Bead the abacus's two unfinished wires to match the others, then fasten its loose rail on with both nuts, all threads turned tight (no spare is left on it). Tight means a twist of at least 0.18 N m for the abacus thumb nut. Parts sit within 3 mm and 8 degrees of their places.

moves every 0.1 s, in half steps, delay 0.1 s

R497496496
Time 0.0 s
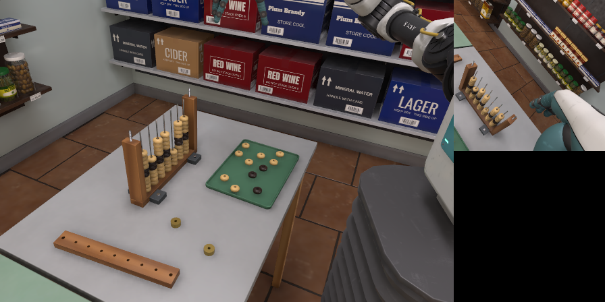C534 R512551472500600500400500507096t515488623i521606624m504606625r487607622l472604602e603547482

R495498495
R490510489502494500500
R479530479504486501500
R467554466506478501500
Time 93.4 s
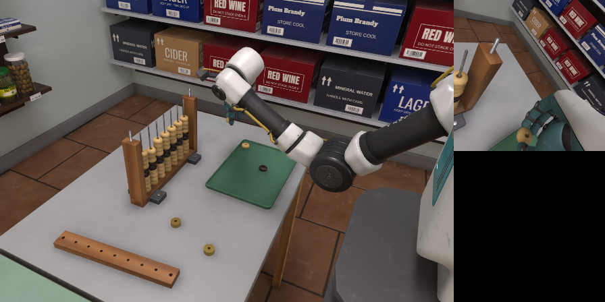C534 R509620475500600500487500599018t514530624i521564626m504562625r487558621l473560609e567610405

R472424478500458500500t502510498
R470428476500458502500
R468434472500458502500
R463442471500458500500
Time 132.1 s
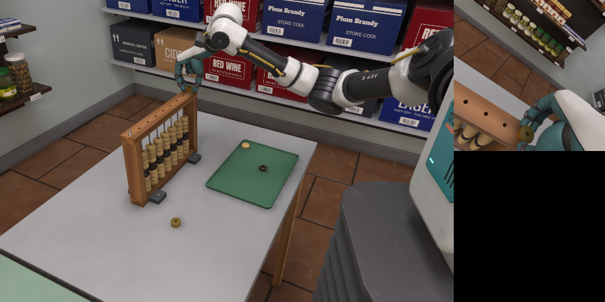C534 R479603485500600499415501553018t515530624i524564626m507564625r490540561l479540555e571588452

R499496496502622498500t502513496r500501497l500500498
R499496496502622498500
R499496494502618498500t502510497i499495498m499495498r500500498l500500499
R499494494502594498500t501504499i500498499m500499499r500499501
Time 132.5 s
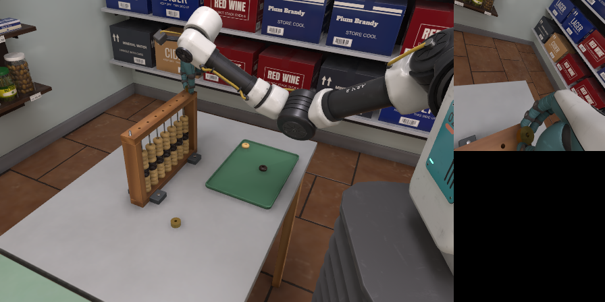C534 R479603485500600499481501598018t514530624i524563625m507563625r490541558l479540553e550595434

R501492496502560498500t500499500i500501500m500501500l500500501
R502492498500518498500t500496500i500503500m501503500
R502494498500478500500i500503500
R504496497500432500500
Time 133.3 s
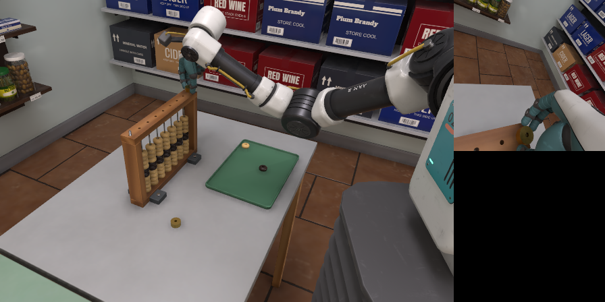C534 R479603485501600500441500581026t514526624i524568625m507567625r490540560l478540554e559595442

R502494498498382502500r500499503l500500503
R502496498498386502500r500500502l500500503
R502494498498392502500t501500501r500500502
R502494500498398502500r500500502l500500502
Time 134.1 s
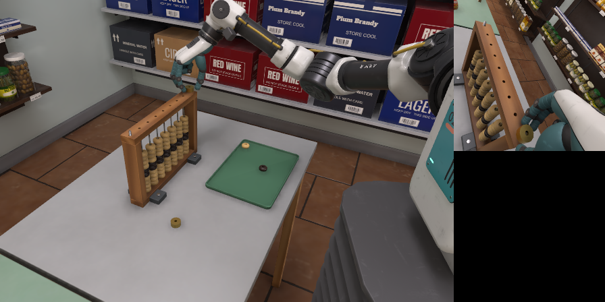C534 R479603485501600500407501463025t515528625i524568626m506567625r491540565l479539559e566579455

R501498496500474502500t500505500m500495500
R504498497500510500500t500503499i500499500m500499500
R506498499502550498500t500509497i499495499m500498499r500500499l500500499
R504498497502576498500t501514496i499493499m500495498r500500497l500500497
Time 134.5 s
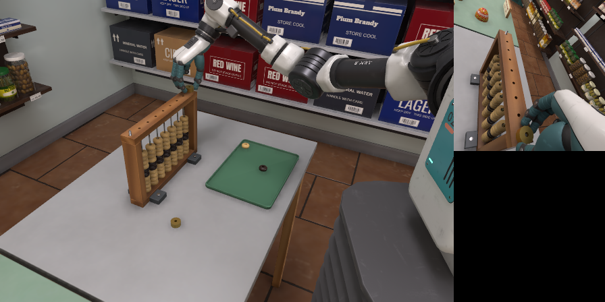C534 R479603485501600499412500452020t515530625i524566626m506564626r491540566l479539560e558576453

R503498495502592500500t501511497l501500497
R501496496500598502500t502511497i499493498m500493497r499500497
R501496496500600502500t502513496i499493498r499500497l501501497
R501496496500606500500t502514496i499492498m500492497
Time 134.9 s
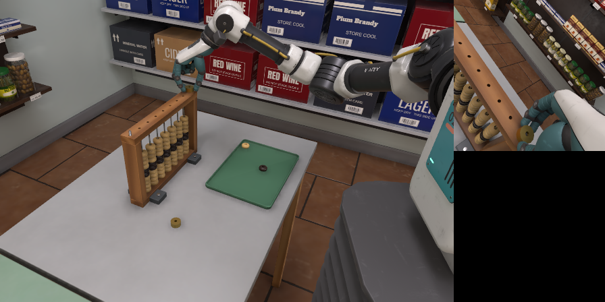C534 R479603485501600500401501510018t514531624i524565626m506564625r490540563l479539557e572582456

R499498494500612500500r500500497l500500498
R499496496500618500500t502514496r500501497l500500498
R499496496502620498500i498493498l500500498
R499496496502622498500
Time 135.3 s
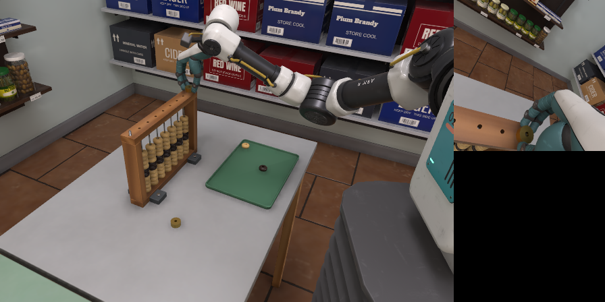C534 R479603485499600499434500575018t514531624i524564626m507564625r490541559l479540553e565592447

R497496496501624496500t503515495r500501498l500501498
R497496496500610498500
R499496496500582498500
R501496496502550498500i499494498r500501499l500501499
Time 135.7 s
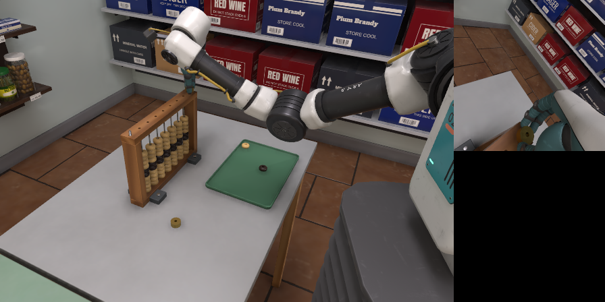C534 R479603485500600499504501600018t514530624i524564625m507563625r490542557l478541551e543593429

R501496496502524498500
hold
hold
R500494498498498500500t503512497i499494499m499494498
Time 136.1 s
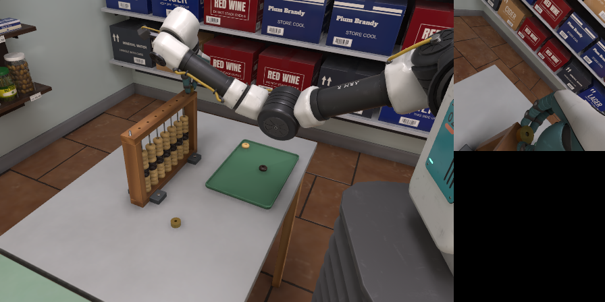C534 R479603484500600500520500598018t515531624i524564625m507564625r490542556l478542551e538590426

R500494498498496500500t501504499i500498499m500498499
R500494498498484500500t500499500i500501500m500501500
R502494498500464502500t500497500i500503500m501503500
R502494498500428502500t500497500i500503500m500503500
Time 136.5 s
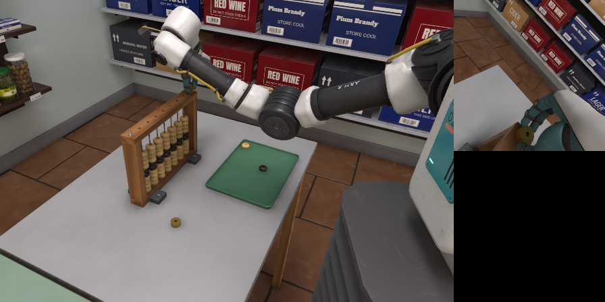C534 R479603484501600499513501599021t514530624i524566625m506565626r490542556l478542551e538590426

R504496499500398502500
R504496499500382502500i500501500
R506496499500380502500t500499500m500501500r500498502l500499501
R504496497498378500500r500497503l501497503
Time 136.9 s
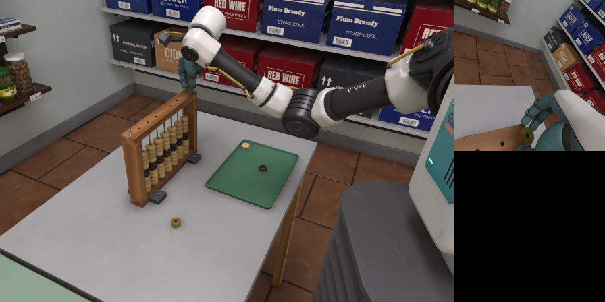C534 R479603485500600500450500587025t514527624i524568625m506568626r490542556l478542551e553596437

R504496497498380500500t500499500
R502494498498384502500r500500505l501499505
R502494500498394502500
R502494500498400502500r500500503
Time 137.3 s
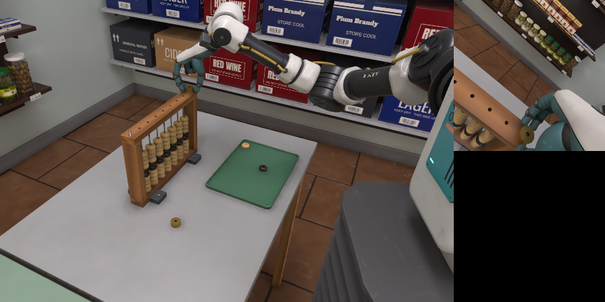C534 R479603484501600500403501526027t514526624i524568625m506568626r490540561l479539555e571586454

R500496500498402502500r500500502l500500502
R500496500498404502500t501502500i500497500m500497500r500500503l500500503
R500496498498416502500t501505500i500495500m500494500
R499498496498436502500i500495500
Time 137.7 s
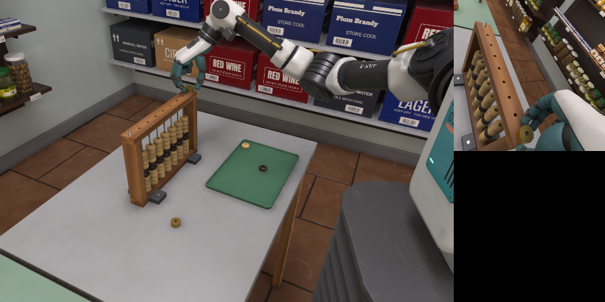C534 R479603485501600499407500463025t515527624i524567626m506567626r490540565l479539559e565579455

R501498496500472500500t500504500i500494500m500494500
R503498495502510500500t500503499i499498499m500498499
R506498499502550500500t500510497i499497498m500497498r500500498l500500498
R506498499502578500500t501516495i499495498m500495497r500500497l501500497
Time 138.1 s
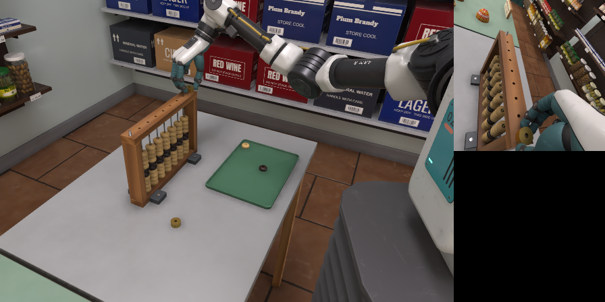C534 R478603485500600499412500452020t515528625i524563625m506563626r490540566l479539560e558576453

R504496497500592500500
R501496496500596500500t502512496i499493498m500493497r500500497l501501497
R501496496500600500500t502512497r500500497
R501496496500604500500l500500498
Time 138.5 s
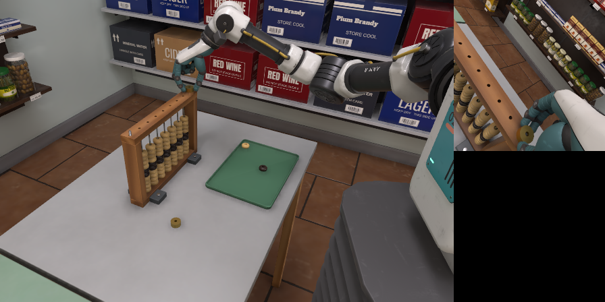C534 R479603485500600500400500510018t515531624i524564625m507564625r490540562l479540556e572582456

R499496496500612500500r500500497l500500498
R499496496500618500500
R499496494500620498500r500501497l500501498
R499496496500622498500
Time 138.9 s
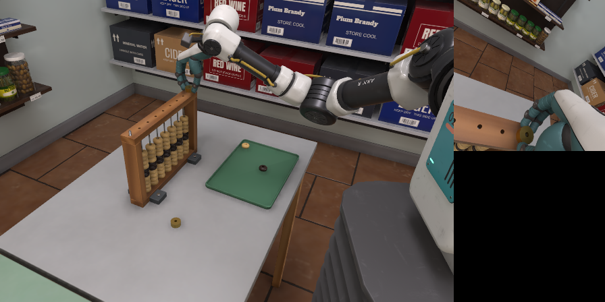C534 R479603485499600499433500574018t515530624i524564625m507563625r491540559l479540553e566592447

R499496496499622496500
R499496494501610496500t501507498i499497499m500496499
R499494494501582496500t500501500i500501500m500499500r500500501l500500501
R499492496502544498500t501498500i500502500m500502500
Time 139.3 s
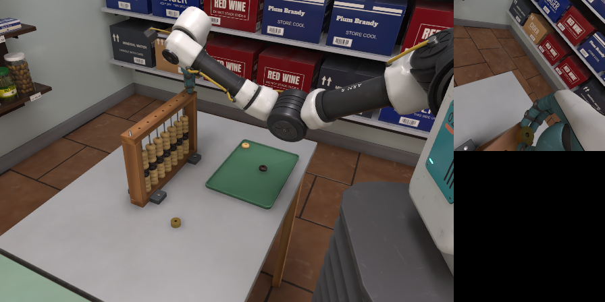C534 R479603485500600499503501600019t514530624i524564625m507564625r491541557l479541552e544594430

R501494496500502500500t501497500i500503500m500503499
R502496498500458500500
R504498499498416500500
R504496499500390500500
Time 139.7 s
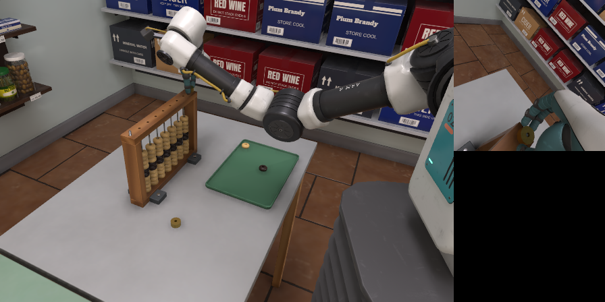C534 R478603484500600500498500600025t514527624i524567625m507567625r491541558l478541553e541593428

R506496499500378502500r500499501l500499501
R504494497500378502500t501499500r500500502l500500502
R504494497498380500500r500500502l500500503
R502494498498382500500r500500502l500500503
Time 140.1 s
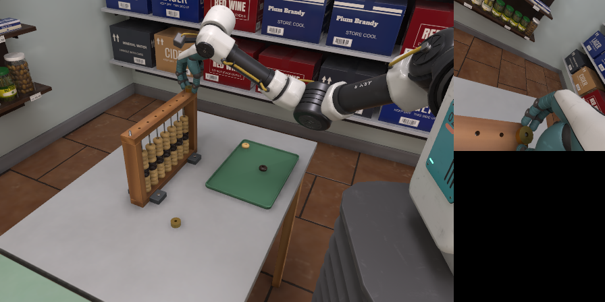C534 R479603485501600500421501562026t515526624i524567625m507567625r491541560l478540555e566591448

R502494498498388502500i500501500r499500502
R500494498497394505500l500500502
R500496500496398503500r500500502
R500496502498402502500r500500502
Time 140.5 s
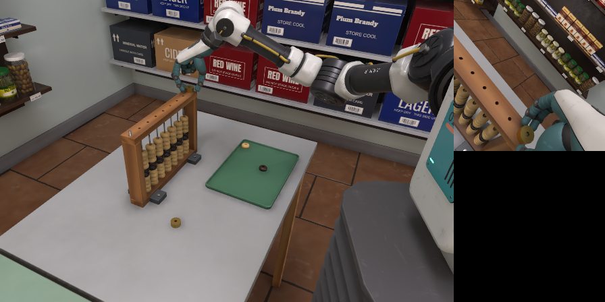C534 R479603485501600500400501495026t515526624i524568625m507567625r490541562l478540558e571581456

R500496500498408502500t500504500i500496500m499496500r500500504l501499502
R499496496500424502500
R501496494500450502500t500504500i500499500m500496500
R503496495502490500500t500499500i500502500m500496500
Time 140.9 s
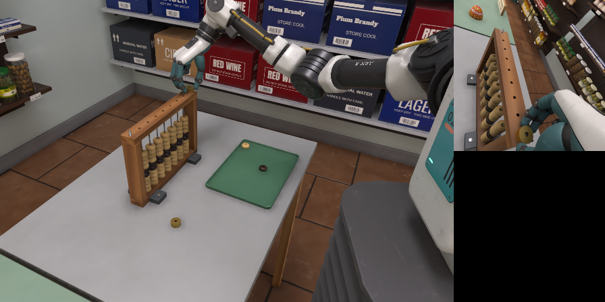C534 R478603485500600499415500447021t515528624i524565625m506564625r490541566l479539560e557576453

R506496497500526500500i499500500m500501500
R506498499500562500500t500506499i499497500m500499500r500500499l500500499
R506498499500584500500t501511497i499494499m500496498r500500497l500500497
R503496495500594500500t501514496i499493498m500493497l501500497
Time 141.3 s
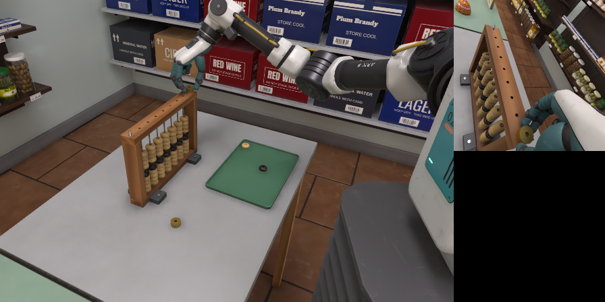C534 R479603485500600499405500469020t515529624i523565625m506564625r490541566l479539559e563578455

R501496496500598500500r500500497
R499496496500602500500i499492498m500492497r500500497l501501498
R499496494500608498500l501500498
R499496496500614498500r500500497l500500498
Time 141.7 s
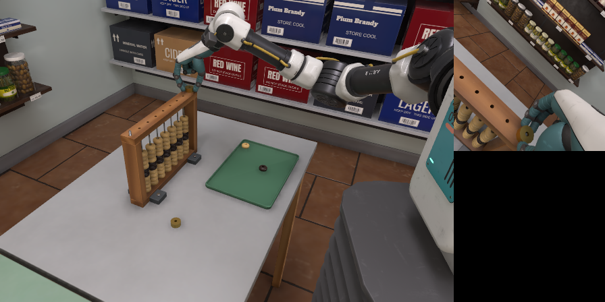C534 R479603485500600499409500541018t515531624i524564625m507564625r490540561l479540555e572587453

R499496496502620498500t502512497m499493498l500500498
R499496496502620498500r500501497l500500498
R499496494502622498500
R499496494500622498500t502514496i499495498r500501498l500501498
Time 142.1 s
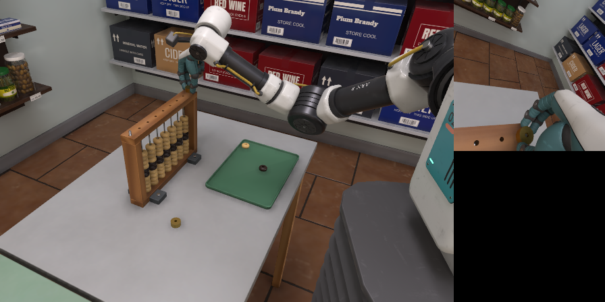C534 R479603485499600499456501590018t515530624i524563625m506563625r490541559l479540553e558595440

R499496494500600498500
R499496494500570498500r500501498
R499496496502538498500
Ri499494499r499501499l500501499
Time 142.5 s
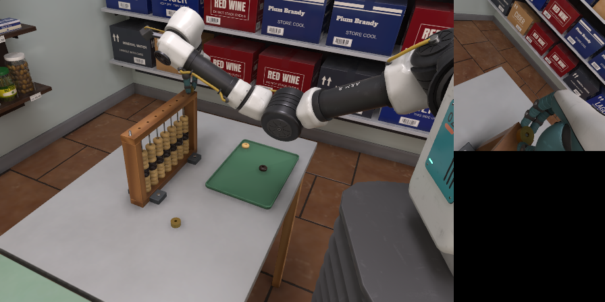C534 R479603485499600500517500598018t514530624i524564625m506563625r490542556l478541552e539591426

hold
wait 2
Rt502508498i499496499m500496498
R499494496498496500500t500501500i500499500m500499500
R501494496498484500500t500498500i500502500m500502500
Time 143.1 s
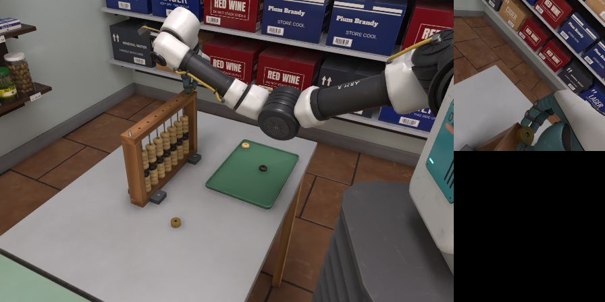C534 R479603484500600500519500598019t514530624i523565625m506564625r490542556l478542551e538590426

R502494498498464500500t500497500i500503500m500503500
R502496498500428500500
R504496499500398500500
R506496499500380502500
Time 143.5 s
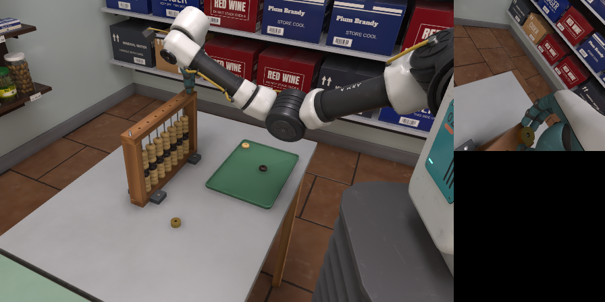C534 R478603484501600500478501597025t514527624i524567626m506567626r490542556l478542551e548595432

R506496499498378502500m500501500r500499502l500499501
R504496497498380502500t501499500r500499504l500499504
R502496498498382502500r500499503l500499503
R502494498498386502500r500499506l501499505
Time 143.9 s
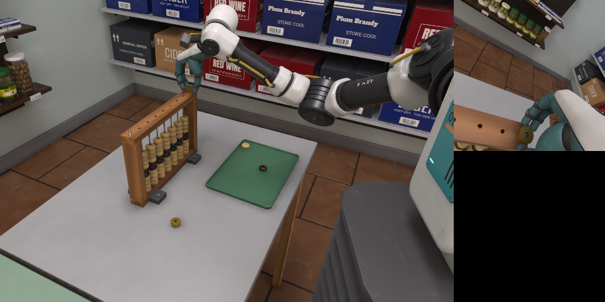C534 R479603485501600500420501560026t515527624i524568626m506568626r490541559l478541553e564592447

R502494498498392502500l501499504
R502494500498398502500m501500500r500499504l501499504
R500496502498402502500r500500502
R500496502498404502500t500501501i500497500m500497500r500500502l500500502
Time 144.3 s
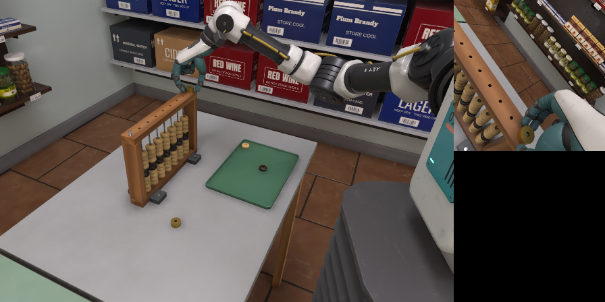C534 R479603485501600500400501493026t515526624i524568626m506568626r490540564l479539558e572582456

R499496496498418502500t500504501i500495500m500494500
R499498494498436502500t500504500i500499500
R501498496500472500500t500506500m500494500
R504498497502510500500t500505499i500497499m500498499
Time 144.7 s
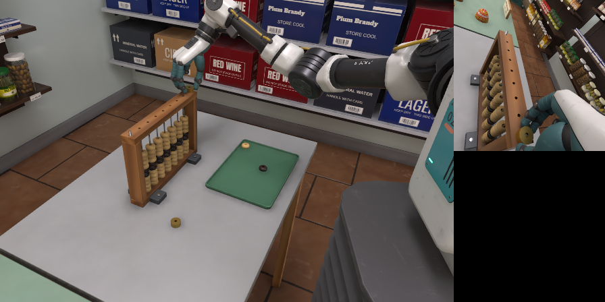C534 R478603485500600498416499446021t515528625i524566626m506562626r490540566l478539560e556576452

R506498499502550500500t500511497i500494499m500497498r500500498l501500498
R506498499502576498500t501516495i499491498m500494497r500500497
R504496497500592500500l501501497
R501496496500598500500m499492497r500500497
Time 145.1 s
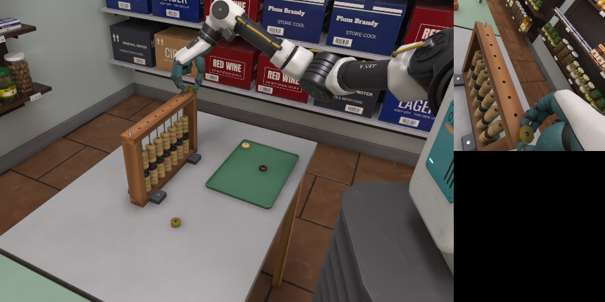C534 R479603485501600499401501485018t514531624i524564626m507564626r490540563l479540557e569580456

R501496494500600500500r500500497l501500498
R501496494500604500500l500500498
R499498496500610500500r500500497l500500498
R499496496502618498500
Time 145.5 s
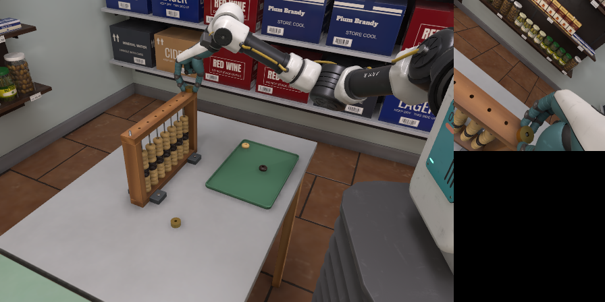C534 R479603485500600499410500543018t514531624i524564625m506563625r490540561l479540555e572586454

R499496496500622498500t503514496r500501497l500501498
R499496494499622496500
R499496496499622496500
R499496494501612496500t501508498i499496499m500497499
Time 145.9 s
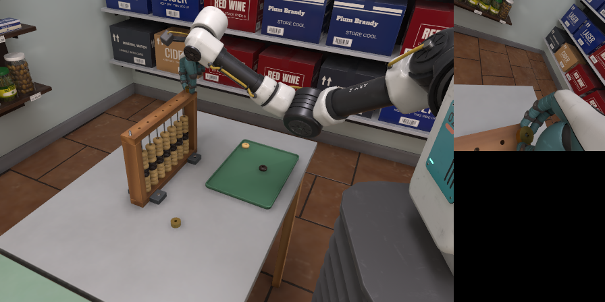C534 R479603485499600498467501595018t515530624i524563625m506562625r490541558l478541553e555596438

R499494494502584498500t500501500i500499500m500499500r500500501l500500501
R499494494502544498500t500498500i500502500m500502500
R501494496500500498500t501496500i500504500m500503500
R501496496500458498500i500504500
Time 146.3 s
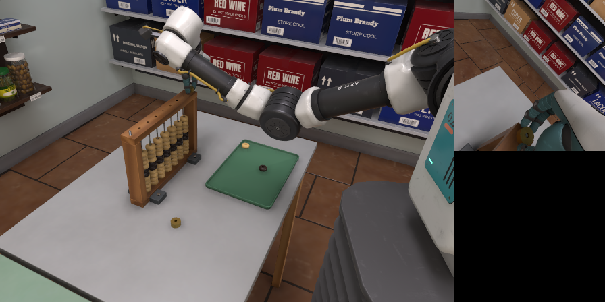C534 R478603485500600500515500599021t514528625i524565626m506565626r490541558l478541554e539591427

R504496499498416500500
R506496499498390502500m500501499
R506494499500380502500
R504496497500380502500r500500502l501499502
